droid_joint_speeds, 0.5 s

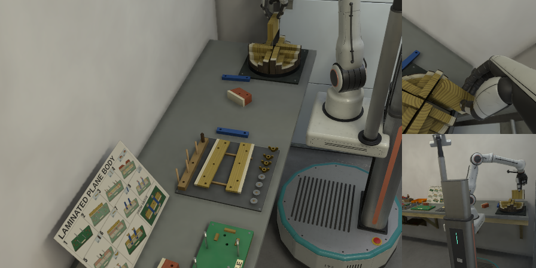R joints 60 10 97 20 66 -92, 453 -423 1091, 2 -2 -100, 100 -4 2, 21, tips 21 45 176, 34 87 178, 9 87 177, -14 61 79, -31 59 72. Torso joints 497. Base. Camera 46 1541 2164, 30 -67 -68, -94 -33 -9

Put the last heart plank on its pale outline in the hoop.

[0.02, 0.00, 0.01, 0.00, 0.03, -0.09, 0.96, 0.000, 0.000, 0.000, 0.000, 0.000, 0.000, 0.000, 0.000, 0.000, 0.000, 0.000, 0.000, 0.000, 0.000, 0.000, 0.000, 0.000, 0.000, 0.000]
